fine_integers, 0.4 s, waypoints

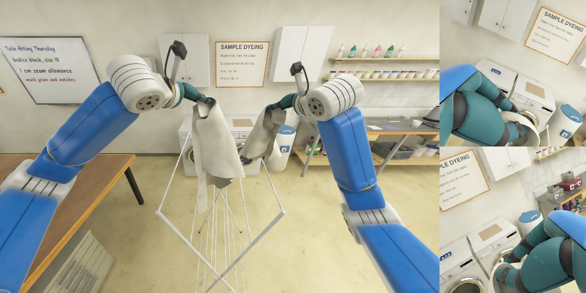R 647 -185 1586, 65 59 -48, 67 -74 0, 0, tips 17 41 124, 17 55 125, 6 45 63. L 597 36 1624, 45 -78 -44, -86 -50 0, 0, tips 14 -42 123, 17 -56 125, 6 -45 62. Base. Head 0 32. Camera 144 -2 1743, 85 0 -53, 0 -100 0
64695,-18519,158642,-22658,-8693,-13388,0,1664,4057,12360,1730,5524,12538,626,4484,6275,59724,3610,162440,19886,-11404,12421,0,1392,-4185,12332,1721,-5560,12543,627,-4492,6225,0,0,0,-9,5588

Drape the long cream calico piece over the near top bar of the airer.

64955,-18445,158535,-22673,-8677,-13355,0,1650,5283,11910,1909,4048,11937,623,4481,6284,59994,3697,162338,19891,-11384,12404,0,1632,-5384,11905,1868,-4012,11887,615,-4543,6209,-63,11,-3,17,5588
